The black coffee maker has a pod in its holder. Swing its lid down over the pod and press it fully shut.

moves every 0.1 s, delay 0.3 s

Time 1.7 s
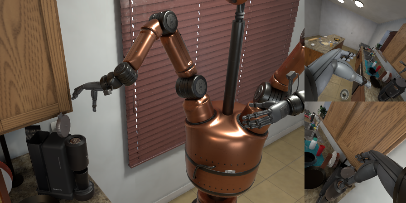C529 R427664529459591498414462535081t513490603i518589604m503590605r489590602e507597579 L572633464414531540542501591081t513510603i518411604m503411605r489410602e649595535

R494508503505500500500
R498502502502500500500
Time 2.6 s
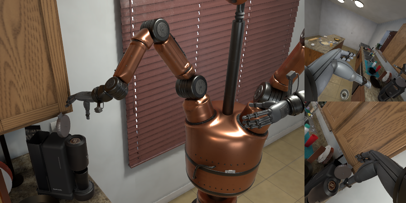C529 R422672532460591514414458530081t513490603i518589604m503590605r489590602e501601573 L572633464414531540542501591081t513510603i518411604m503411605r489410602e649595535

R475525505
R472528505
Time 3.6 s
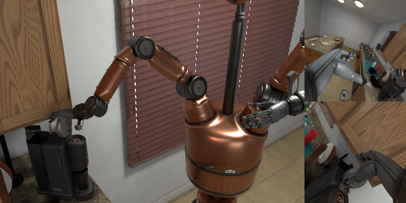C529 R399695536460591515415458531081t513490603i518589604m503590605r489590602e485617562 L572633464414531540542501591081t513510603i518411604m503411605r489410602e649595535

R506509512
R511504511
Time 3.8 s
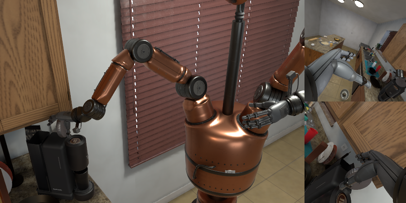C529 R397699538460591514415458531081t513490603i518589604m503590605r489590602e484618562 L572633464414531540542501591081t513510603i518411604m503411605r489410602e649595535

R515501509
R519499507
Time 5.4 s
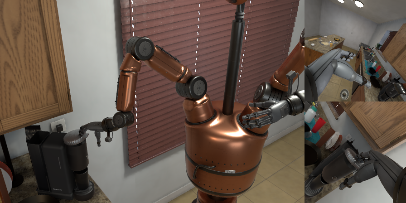C529 R427718545464593513413462531081t513490603i518589604m503590605r489590602e485617562 L573633464414531540542501591081t513510603i518411604m503411605r489410602e649595535

R500508501
R500507501
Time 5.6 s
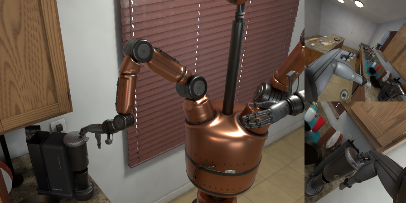C529 R427720545464593513413462531081t513490603i518589604m503590605r489590602e484619561 L572633464414531540542501591081t513510603i518411604m503411605r489410602e649595535

Rm500496501
Ri500497501m500495502
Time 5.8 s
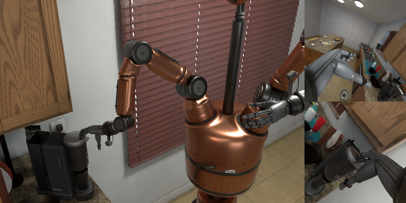C529 R427721545463592513413461531081t513490603i518591604m504593604r490590602e483620560 L573633464414531540542501591081t513510603i518411604m503411605r489410602e649595535

Rm500494502r500499500
R499504501
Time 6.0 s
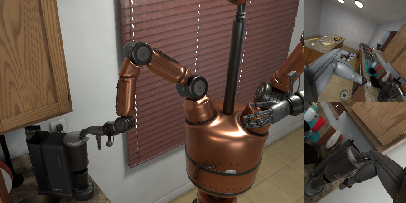C529 R427721545463592513413460531081t513490603i518591603m504593604r490591602e483620560 L573633464414531540542501591081t513510603i518411604m503411605r489410602e649595535

R499499501i500496501m500493502
R499491501
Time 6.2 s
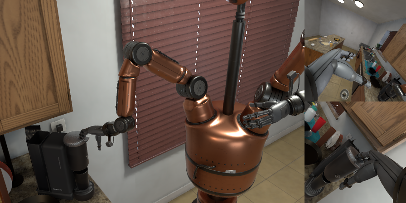C529 R427721545462592513413460530081t513490603i518591604m504593604r490590602e483620560 L573633464414531540542501591081t513510603i518411604m503411605r489410602e649595535

R500478499m499494502
R501466497i500501500m499498500
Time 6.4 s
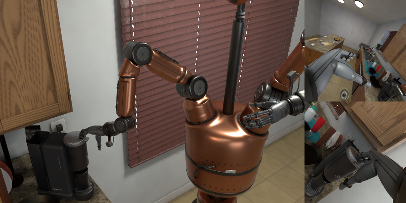C529 R427721545463592513413461531081t513490603i518590604m504591605r490590602e483620560 L573633464414531540542501591081t513510603i518411604m503411605r489410602e649595535

R503460493500500501500m500502499
R503458490501500502500m500503499
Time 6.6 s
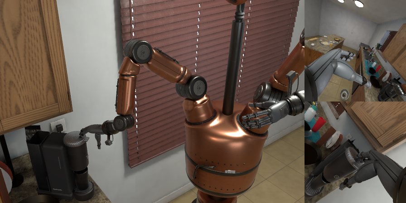C529 R427717545464592513413462531081t513490603i518587605m503587606r490590602e485616562 L572633464414531540543501591081t513510603i518411604m503411605r489410602e649595535

R503461487501500503500 L500500500
R502466486501500503500m500502500
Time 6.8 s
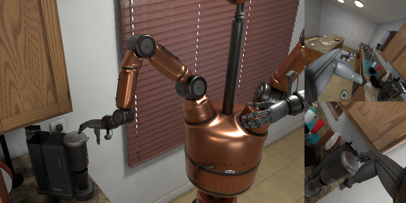C529 R427708544464592513413461531081t513490603i518589604m503586606r490590602e489611565 L572633464414531540543501591081t513510603i518411604m503411605r489410602e649595535

R502476489501500503500
R502484493501501503500
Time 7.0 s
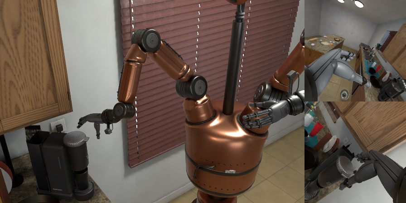C529 R428700541462591513414459530081t513489603i518589604m503589605r490590602e493607567 L573633464414531540542501591081t513510603i518411604m503411605r489410602e649595535

R501492497
R500498499500500500500
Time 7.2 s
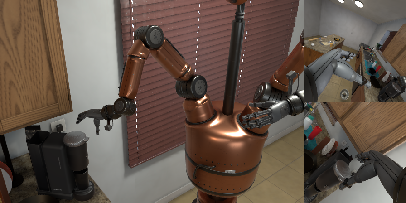C529 R428694538460590514415457530081t513489603i518589604m503589605r490590602e496605568 L572633464414531540542501591081t513510603i518411604m503411605r489410602e649595535

hold
hold
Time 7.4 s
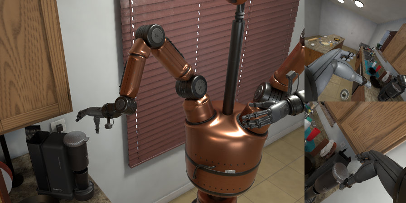C529 R429692537459590515416456531081t513489603i518589604m503590605r490590602e496605568 L572633464414531540542501591081t513510603i518411604m503411605r489410602e649595535

hold
hold
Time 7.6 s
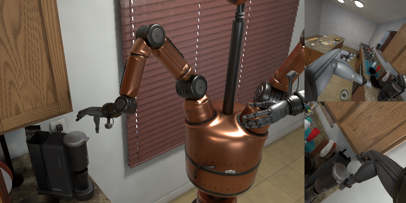C529 R429692537459590515415456530081t513489603i518589604m503590605r490590602e496605568 L572633464414531540542501591081t513510603i518411604m503411605r489410602e649595535

hold
hold
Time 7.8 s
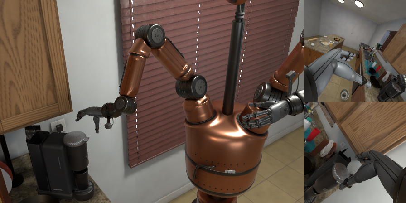C529 R428692537459590515415456530081t513489603i518589604m503590605r490590602e496605568 L572633464414531540542501591081t513510603i518411604m503411605r489410602e649595535

hold
hold
